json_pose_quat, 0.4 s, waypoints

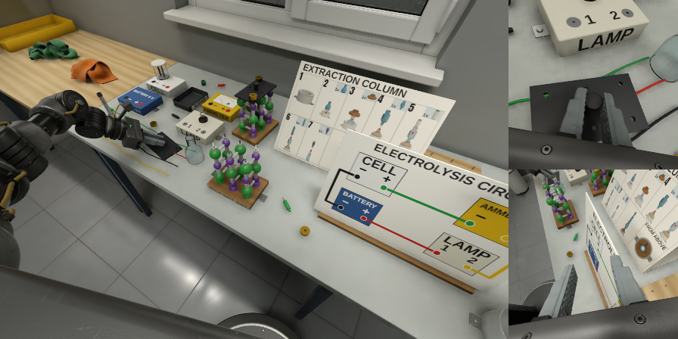R 417 -328 369, 39 66 -64, 86 -50 0, 41. L 642 482 28, 46 -61 -64, -80 -61 0, 19. Base. Head 13 50. Camera 125 17 593, 62 14 -77, 22 -98 0
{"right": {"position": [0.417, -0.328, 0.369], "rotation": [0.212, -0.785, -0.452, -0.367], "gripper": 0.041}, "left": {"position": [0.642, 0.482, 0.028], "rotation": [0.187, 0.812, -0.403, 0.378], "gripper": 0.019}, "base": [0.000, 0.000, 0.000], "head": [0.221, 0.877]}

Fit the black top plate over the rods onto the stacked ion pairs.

{"right": {"position": [0.417, -0.327, 0.369]}, "left": {"position": [0.640, 0.472, 0.124], "rotation": [0.185, 0.815, -0.398, 0.378], "gripper": 0.010}}
